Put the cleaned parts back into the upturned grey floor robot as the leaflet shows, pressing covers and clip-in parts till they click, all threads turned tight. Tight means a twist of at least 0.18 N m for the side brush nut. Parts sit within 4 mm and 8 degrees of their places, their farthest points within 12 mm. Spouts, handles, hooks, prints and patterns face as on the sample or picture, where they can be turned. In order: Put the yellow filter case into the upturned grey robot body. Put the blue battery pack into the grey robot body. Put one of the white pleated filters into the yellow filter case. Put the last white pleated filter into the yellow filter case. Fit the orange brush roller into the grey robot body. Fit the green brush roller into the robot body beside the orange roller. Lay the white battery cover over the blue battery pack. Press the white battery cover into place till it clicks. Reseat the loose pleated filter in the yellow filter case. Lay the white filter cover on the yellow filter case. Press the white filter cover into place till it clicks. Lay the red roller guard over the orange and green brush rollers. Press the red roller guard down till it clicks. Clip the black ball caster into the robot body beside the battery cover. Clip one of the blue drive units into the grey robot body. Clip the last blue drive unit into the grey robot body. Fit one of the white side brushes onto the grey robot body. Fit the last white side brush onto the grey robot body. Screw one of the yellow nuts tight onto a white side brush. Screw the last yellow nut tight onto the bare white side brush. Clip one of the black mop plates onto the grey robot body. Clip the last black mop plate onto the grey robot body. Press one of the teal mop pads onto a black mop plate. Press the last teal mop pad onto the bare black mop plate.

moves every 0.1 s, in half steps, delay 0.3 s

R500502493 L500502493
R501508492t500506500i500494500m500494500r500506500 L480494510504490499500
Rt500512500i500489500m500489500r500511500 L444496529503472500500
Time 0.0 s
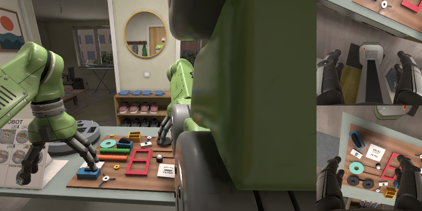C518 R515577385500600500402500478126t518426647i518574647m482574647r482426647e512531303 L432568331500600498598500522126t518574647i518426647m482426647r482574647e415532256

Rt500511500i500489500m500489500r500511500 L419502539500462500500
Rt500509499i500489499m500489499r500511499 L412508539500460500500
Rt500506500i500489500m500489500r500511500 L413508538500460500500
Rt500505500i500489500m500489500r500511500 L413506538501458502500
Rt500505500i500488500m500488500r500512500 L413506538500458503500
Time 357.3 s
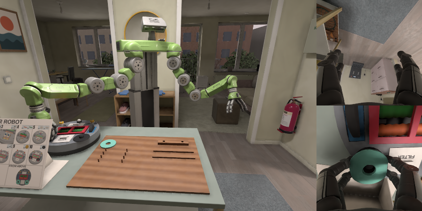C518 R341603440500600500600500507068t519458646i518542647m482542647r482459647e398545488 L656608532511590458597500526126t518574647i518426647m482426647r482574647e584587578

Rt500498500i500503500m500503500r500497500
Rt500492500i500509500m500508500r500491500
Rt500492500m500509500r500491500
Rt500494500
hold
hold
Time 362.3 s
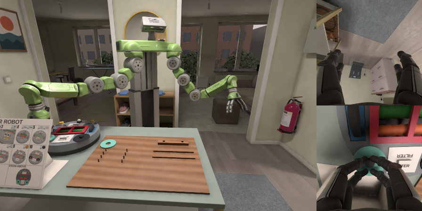C518 R341600440500600500600500507004t518490647i518510647m482510647r482490647e398545488 L656607532511590458597500526126t518574647i518426647m482426647r482574647e583587578

hold
hold
hold
R495490494
R496480495
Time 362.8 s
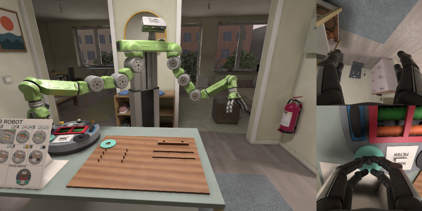C518 R341597441500600500600500508003t519490646i518510646m482510647r482490646e398543488 L656608532511590458597500526126t518574647i518426647m482426647r482574647e584587578

R496486495
hold
hold
R494506492
hold
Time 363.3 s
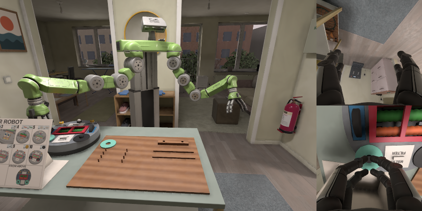C518 R341594441500600500600500508003t519490647i518510646m482509647r482490646e398542488 L656608532511590458597500526126t518574647i518426647m482426647r482574647e584587578

hold
R495498494 L500498497
R495488494e503480510 L500486497e503484508
R495478494e503466510 L500474497e502470509
R494468495e503460510 L500464497e502460509
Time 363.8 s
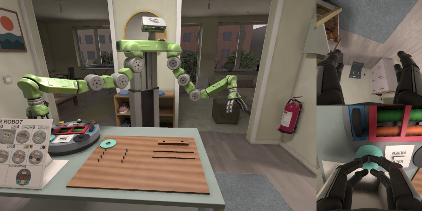C518 R341594441500600500600500508003t519490647i518510646m482509647r482490646e398541488 L656608532511590458597500526126t518574647i518426647m482426647r482574647e584587578

R494460495e503458510 L499458498e503458508
R495454494e503456510 L499452496e506456508
R495456494e503456510 L499454496e506456508
R495462494e503458510 L500458497e503458508
R494464492e503460510 L500462497e503458508
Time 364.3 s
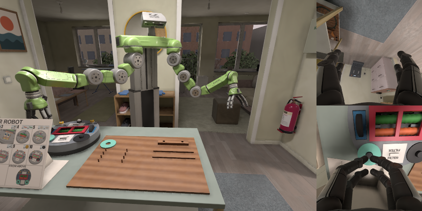C518 R341584441500600500600500507003t519490647i518510646m482509647r482490646e398532488 L656598532511590458597500526126t518574647i518426647m482426647r482574647e584579578

R494464492e503460510 L500462497e503458508
R495466494e504462512 L499464496e502460509
R495466494e504462512 L499464496e503460508
R495468494e504464512 L500464497e502460509
R494466492e503462510 L500464497e502458509
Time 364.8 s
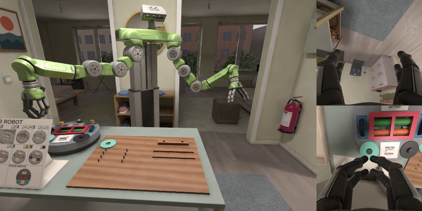C518 R341572441500600500600500508003t519490647i518510646m482509647r482490646e398520488 L656585532511590458597500526126t518574647i518426647m482426647r482574647e584568578

R495462494e503460510 L500460497e503456508
R494462492e504458512 L499460496e503458508
R495468494e504462512 L499464496e502460509
R494464492e504462512 L499462496e503460510
R494464492e502462513 L500462497e503460510
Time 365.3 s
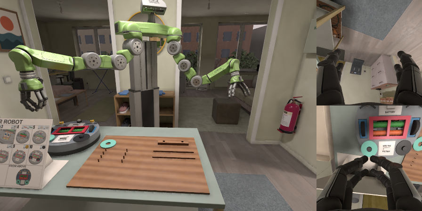C518 R341560441500600500600500508003t519490647i518510646m482509647r482490646e398509488 L656574532511590458597500526126t518574647i518426647m482426647r482574647e584556578

R494466492e504462512 L500464497e503460510
R495470494e502466513 L500468497e502460509
R494476495e502468513 L499474496e500462510
R492486493e502478513 L499484496e498472511
R494498492
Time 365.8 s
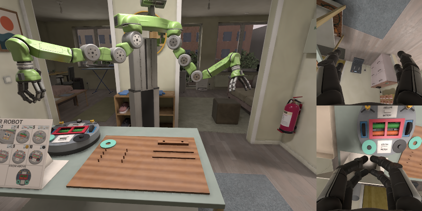C518 R341550441500600500600500507003t519490647i518510646m482509647r482490646e398498488 L656563532511590458597500526126t518574647i518426647m482426647r482574647e584545578

hold
hold
L502500496
hold
R495506494t500497500i500503500m500503500r500497500
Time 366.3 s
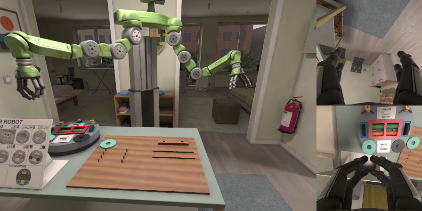C518 R341547441500600500600500508003t519490647i518510646m482509647r482490646e398493488 L656560532511590458597500526126t518574647i518426647m482426647r482574647e583540578

R509520496500494500500t500491500i500509500m500509500r500491500
R523538498500486500500t500486500i500514500m500514500r500486500
R533548498502482499500t500484500i500517500m500517500r500483500
R538552497502480499500t500483500i500518500m500519500r500482500
R540558497502478499500t500483500i500519500m500519500r500481500
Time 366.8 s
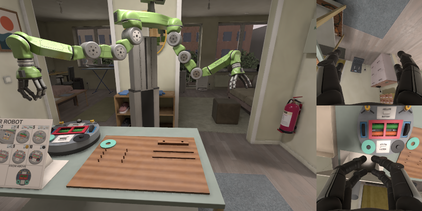C518 R343549441500600500599500511014t519485647i518514646m482514647r482486646e399495488 L656560532511590458597500526126t518574647i518426647m482426647r482574647e584539578

R542560499500476500500t500482500i500519500m500519500r500481500
R544560499500476500500t500482500i500519500m500519500r500481500
R547560500502476499500t500483500i500518500m500518500r500483500
R548560501502476499500i500512500r500488500
R548558501500474500500
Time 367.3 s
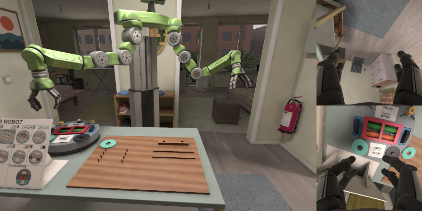C518 R355562442500600500595500531068t519458647i518541647m482541647r482459647e408507492 L656560532511590458597500526126t518574647i518426647m482426647r482574647e584539578

R550558500500474500500
R550556500500474500500
R553554500502472499500
R556552501502472499500
R558548501500470500500
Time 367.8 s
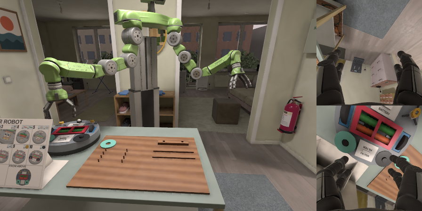C518 R369577444500600500585500552096t519444647i518556647m482556647r482444647e418519498 L656560532511590458597500526126t518574647i518426647m482426647r482574647e584540578

R561544501500470500500
R562542503500468500500
R564538502502468499500
R567528502502466499500
R568518501500466500500
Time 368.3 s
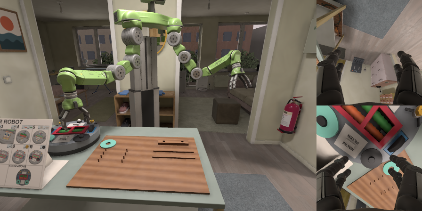C518 R386588446499600500567500574096t519444647i518556647m482556647r482444647e429528504 L656560532511590458597500526126t518574647i518426647m482426647r482574647e584540578

R567516502499464498500
R565514503500464497500
R562512503502464499500
R558514501502466499500
R550522500502472499500e528502537
